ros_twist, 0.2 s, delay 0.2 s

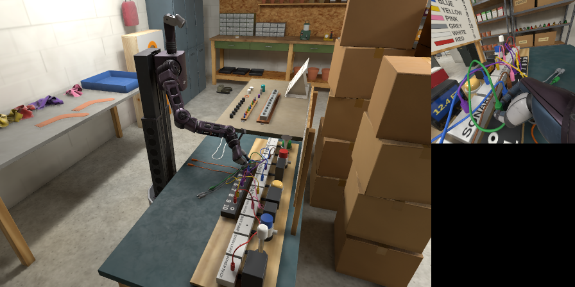R 569 -467 66, 74 -10 -66, -18 -98 -5, 2, tips 13 29 104, 14 49 105, 6 38 53, -9 36 47, -18 35 43. Base. Camera 601 -1607 838, -15 85 -50, 99 17 -2

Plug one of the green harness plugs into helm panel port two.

twist: {linear: {x: 0.001, y: 0.001, z: -0.016}, angular: {x: 0.00, y: 0.00, z: 0.00}}
gripper: {position: 0.000}
thumb: {thumb_x: 0.000, thumb_y: 0.000, thumb_z: 0.000}
index: {index_x: 0.000, index_y: 0.000, index_z: 0.000}
middle: {middle_x: 0.000, middle_y: 0.000, middle_z: 0.000}
ring: {ring_x: 0.000, ring_y: 0.000, ring_z: 0.000}
little: {little_x: 0.000, little_y: 0.000, little_z: 0.000}
cmd_vel: {linear: {x: 0.000, y: 0.000}, angular: {z: 0.00}}
